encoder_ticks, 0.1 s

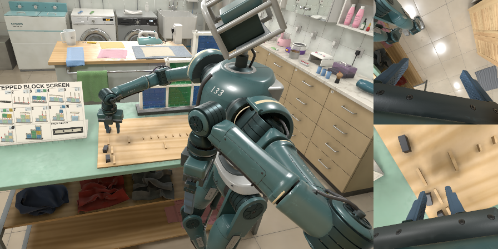R joints 45 57 -57 89 -120 91 130, 451 -397 108, -5 -17 -98, -97 23 1, 40. L joints 124 89 -94 144 -65 106 -156, 238 302 373, 0 -1 -100, 57 82 -1, 110. Torso joints 481. Base. Camera 408 738 855, -24 -81 -53, -97 24 7
2562,2694,1400,3065,677,3079,3531,40,3453,3056,974,3683,1307,3252,275,110,481,0,0,2048

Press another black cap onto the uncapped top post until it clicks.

2583,2606,1383,2967,638,3060,3524,40,3454,3056,975,3683,1307,3252,275,110,481,0,0,2048
